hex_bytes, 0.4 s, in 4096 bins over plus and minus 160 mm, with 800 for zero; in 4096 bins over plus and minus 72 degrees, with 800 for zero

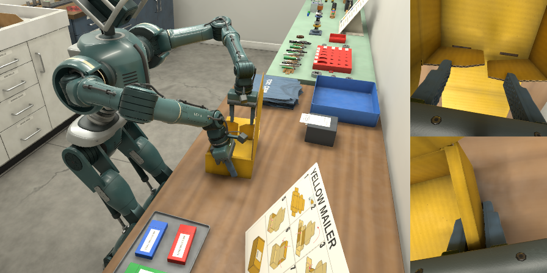R 100 724 899, 38 92 -9, -24 0 -97, 14. L 145 660 1140, 2 100 -1, -95 2 31, 68. Base. Camera 746, 0 54 84, 100 0 0

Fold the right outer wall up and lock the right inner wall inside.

8947E175780D8077EBFFF8008008008008008006207FC800800
